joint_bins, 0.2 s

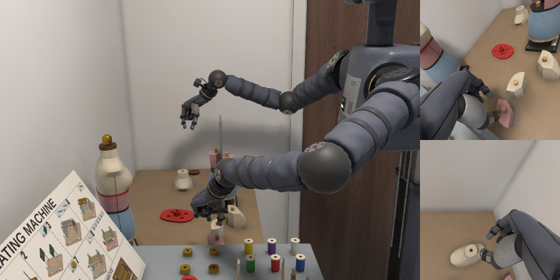R joints 36 50 -17 92 38 -78 52, 620 -431 261, 15 21 -97, 82 -58 0, 10, tips 15 29 124, 15 65 126, 6 43 74, -10 40 66, -22 39 60. L joints 69 45 -96 100 69 -34 23, 516 96 120, -13 -16 -98, -76 65 0, 13, tips 15 -27 125, 15 -67 126, 6 -43 74, -10 -40 66, -21 -39 60. Torso joints 716. Base. Camera 488 1152 680, 3 -96 -29, -100 -2 -3

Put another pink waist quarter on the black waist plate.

128 128 128 128 128 128 128 27 128 128 128 128 128 128 128 128 128 128 128 128 128 128 128 124 126 127 125 124 131 129 37 128 128 128 128 128 128 128 128 128 128 128 128 128 128 128 128 128 128 128
